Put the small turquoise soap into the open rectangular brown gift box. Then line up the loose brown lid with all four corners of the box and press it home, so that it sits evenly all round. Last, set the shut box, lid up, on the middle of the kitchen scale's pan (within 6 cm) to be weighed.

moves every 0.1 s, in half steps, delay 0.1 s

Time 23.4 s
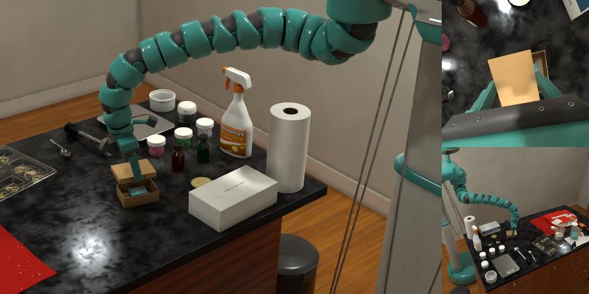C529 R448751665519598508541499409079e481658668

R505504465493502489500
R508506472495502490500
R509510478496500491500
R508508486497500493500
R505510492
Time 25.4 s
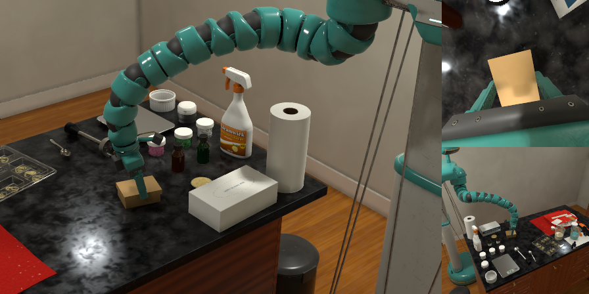C529 R452759656520598508540500408079e481659660

R503508499
R503510499
R503510499
R503510499499500502505
hold
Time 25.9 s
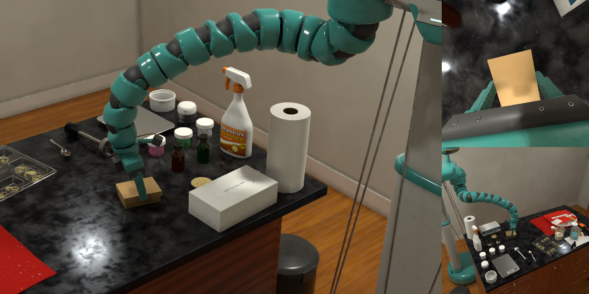C529 R452760656520598508540500408080e480660660

R503510499500500500505
hold
R503508499500500500505
hold
hold
hold
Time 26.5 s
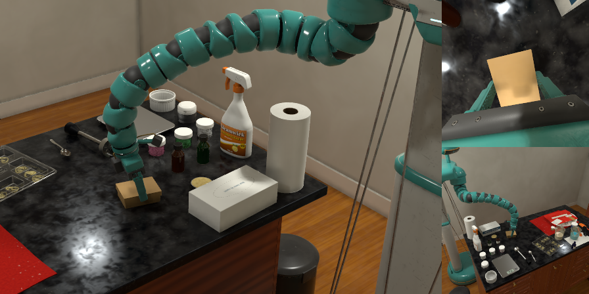C529 R452760656520598508540499408080e480660660

R503502499501500503504
R503498499501500503513
R503498499
hold
hold
hold
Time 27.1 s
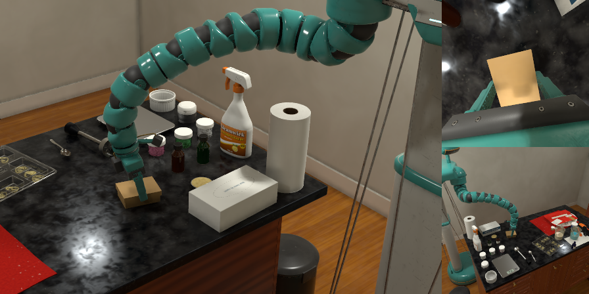C529 R452760656519598508540500408080e480660660

R503496499500500500500
hold
R504496500506500501500
R504496500515500502500
R504496500521500501500
